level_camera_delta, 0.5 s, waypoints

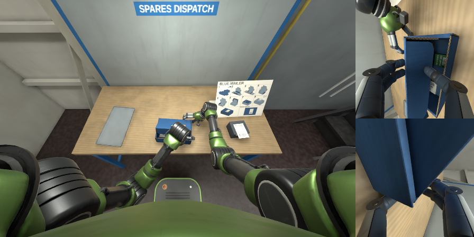R 62 817 497, -84 53 9, -52 -85 6, 27, tips 0 -22 145, 12 22 147, -12 21 147. L 27 716 349, 13 71 69, -13 70 -70, 37, tips 0 28 145, 12 -27 146, -12 -26 146. Base. Head 0 58. Camera 1668, 0 85 53, 100 0 0

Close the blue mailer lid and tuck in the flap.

R500500499500500500501t500500500i500502500m500500500 L497535487494500501509t500504501i500497501m500495501 B500500500
